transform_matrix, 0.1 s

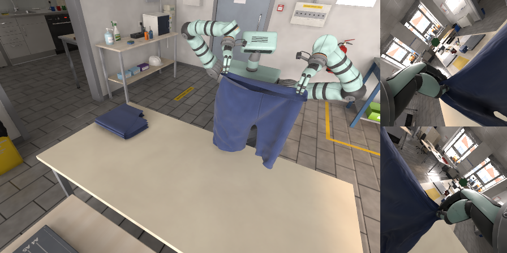R 418 -39 485, 19 6 -98, 94 28 20, 0, tips 15 37 103, 18 48 105, 5 44 103. L 427 284 481, 21 -2 -98, -98 7 -21, 0, tips 11 -38 102, 18 -48 105, 4 -48 105. Base. Camera 1267 248 811, -71 -38 -60, -51 86 5
right matrix: -0.286 0.938 0.195 0.418 0.958 0.279 0.062 -0.039 0.004 0.204 -0.979 0.485; gripper: 0.000; thumb: 0.015 0.037 0.103; index: 0.018 0.048 0.105; middle: 0.005 0.044 0.103
left matrix: -0.076 -0.975 0.209 0.427 -0.997 0.074 -0.017 0.284 0.001 -0.209 -0.978 0.481; gripper: 0.000; thumb: 0.011 -0.038 0.102; index: 0.018 -0.048 0.105; middle: 0.004 -0.048 0.105
base: 0.000 0.000 0.000

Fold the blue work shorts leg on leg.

right matrix: -0.306 0.931 0.199 0.419 0.952 0.299 0.066 -0.033 0.001 0.210 -0.978 0.492; thumb: 0.018 0.067 0.083; index: 0.016 0.024 0.092; middle: 0.004 0.035 0.098
left matrix: -0.051 -0.977 0.208 0.419 -0.999 0.049 -0.012 0.294 0.001 -0.208 -0.978 0.490; thumb: 0.018 -0.067 0.083; index: 0.016 -0.025 0.092; middle: 0.004 -0.036 0.098
